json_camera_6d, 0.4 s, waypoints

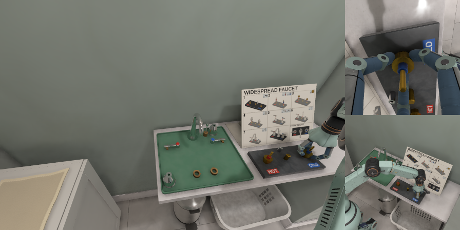R 631 177 666, 0 78 63, -53 53 -66, 28, tips 0 -22 145, 21 8 146, -17 13 145. Base. Camera 604, 0 -78 -63
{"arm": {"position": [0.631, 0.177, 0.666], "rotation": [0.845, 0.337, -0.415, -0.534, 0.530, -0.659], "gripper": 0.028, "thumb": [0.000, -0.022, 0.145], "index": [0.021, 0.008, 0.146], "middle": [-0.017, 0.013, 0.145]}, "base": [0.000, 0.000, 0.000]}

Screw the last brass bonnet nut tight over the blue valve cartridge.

{"arm": {"position": [0.631, 0.176, 0.665], "rotation": [0.859, 0.323, -0.398, -0.512, 0.538, -0.669], "gripper": 0.042, "thumb": [0.000, -0.031, 0.146], "index": [0.027, 0.014, 0.146], "middle": [-0.025, 0.016, 0.145]}, "base": [0.000, 0.000, 0.000]}
